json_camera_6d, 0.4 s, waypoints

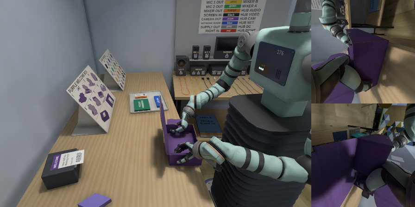R 91 146 911, -79 54 29, 3 51 -86, 0, tips 12 31 103, 17 41 104, 2 41 103. L 94 230 731, -68 64 35, 2 50 -87, 31, tips 13 -18 104, 18 -65 106, 4 -60 105. Base. Camera 590, -2 -88 -48
{"right": {"position": [0.091, 0.146, 0.911], "rotation": [0.617, 0.666, 0.420, 0.034, 0.511, -0.859], "gripper": 0.000, "thumb": [0.012, 0.031, 0.103], "index": [0.017, 0.041, 0.104], "middle": [0.002, 0.041, 0.103]}, "left": {"position": [0.094, 0.230, 0.731], "rotation": [0.732, 0.586, 0.348, 0.016, 0.496, -0.868], "gripper": 0.031, "thumb": [0.013, -0.018, 0.104], "index": [0.018, -0.065, 0.106], "middle": [0.004, -0.060, 0.105]}, "base": [0.000, 0.000, 0.000]}

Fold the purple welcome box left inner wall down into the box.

{"right": {"position": [0.092, 0.150, 0.914], "rotation": [0.632, 0.654, 0.415, 0.034, 0.512, -0.858], "gripper": 0.000, "thumb": [0.016, 0.057, 0.090], "index": [0.016, 0.022, 0.093], "middle": [0.004, 0.034, 0.099]}, "left": {"position": [0.095, 0.222, 0.732], "rotation": [0.808, 0.454, 0.374, -0.003, 0.640, -0.769], "gripper": 0.041, "thumb": [0.013, -0.012, 0.104], "index": [0.018, -0.066, 0.106], "middle": [0.004, -0.066, 0.105]}, "base": [0.000, 0.000, 0.000]}
